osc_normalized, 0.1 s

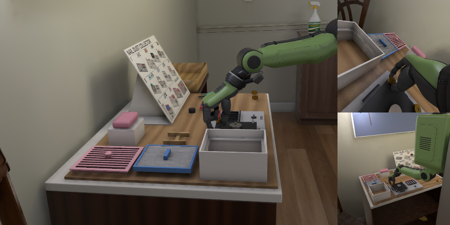R 563 -146 836, 0 0 -100, 100 2 0, 4, tips 5 34 124, 24 60 125, 6 44 70, -11 42 62. Base. Camera 783 938 1238, -7 -95 -30, -99 9 -6

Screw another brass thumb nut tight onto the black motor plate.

[0.000, 0.000, 0.000, 0.000, 0.000, 0.000, 1.00, 0.000, 0.000, 0.000, -0.007, -0.003, -0.003, 0.000, 0.000, 0.000, 0.000, 0.000, 0.000, 0.000, 0.000, 0.000]
